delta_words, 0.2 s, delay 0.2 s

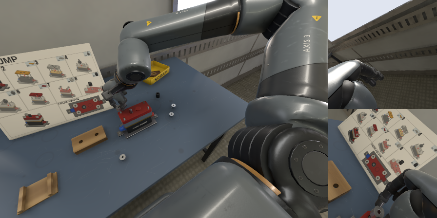R -166 331 314, -2 100 -1, -81 -1 59, 6, tips 16 30 123, 25 61 125, 6 44 63, -14 42 57. L -620 273 -150, -1 100 0, 97 1 -23, 96, tips 17 13 122, 29 -106 123, 6 -107 125, -18 -107 121. Base. Camera 1285, 0 74 67, 100 0 0

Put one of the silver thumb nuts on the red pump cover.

R down 7 close 6t506517495i499483493m500501500r500501500 L right 0 B500500500
